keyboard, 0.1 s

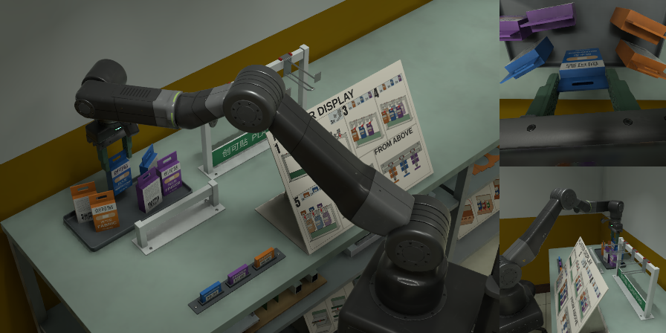R -329 1228 1384, -2 100 1, -70 -1 -71, 55. Base. Camera 1363, -1 67 74, 100 2 0

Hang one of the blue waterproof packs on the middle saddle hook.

> d8 r22 s2 j1 x6
